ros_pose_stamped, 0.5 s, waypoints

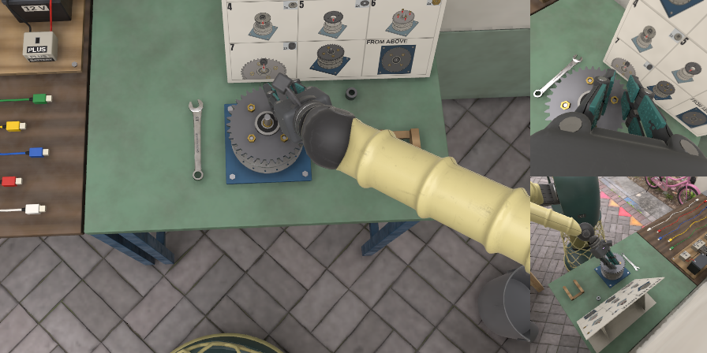R 705 78 160, 48 47 -74, 70 -71 0, 22. Camera 310 -22 1115, 25 8 -97, 31 -95 0
pose: {position: {x: 0.7050, y: 0.0782, z: 0.1603}, orientation: {x: -0.863, y: -0.354, z: -0.335, w: 0.135}}
gripper: {position: 0.0222}

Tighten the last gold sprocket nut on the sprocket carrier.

pose: {position: {x: 0.7148, y: 0.0938, z: 0.1661}, orientation: {x: -0.865, y: -0.490, z: -0.063, w: 0.083}}
gripper: {position: 0.0262}
